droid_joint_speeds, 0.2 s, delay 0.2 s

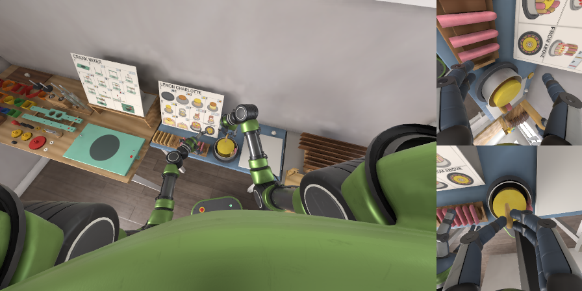R joints -7 2 112 32 -90 129, 489 -117 199, 0 -1 -100, -44 -90 1, 5, tips 0 -12 145, 12 10 147, -12 11 147. L joints -10 -13 94 87 -30 97, 505 30 106, 43 -51 -75, 66 -39 64, 116, tips 0 67 145, 12 -66 147, -12 -66 147. Torso joints 770. Base. Camera 92 -9 933, 41 -6 -91, -14 -99 0

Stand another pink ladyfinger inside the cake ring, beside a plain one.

[0.10, -0.04, -0.06, 0.04, -0.07, -0.27, 1.00, 0.000, 0.000, 0.000, 0.000, 0.000, 0.000, 0.000, 0.000, 0.000, -0.13, 0.51, -0.32, -1.65, -0.88, 1.74, 0.08, 0.000, 0.000, 0.000, 0.000, 0.000, 0.000, 0.000, 0.000, 0.000, 0.000, 0.000, 0.000, 0.00]
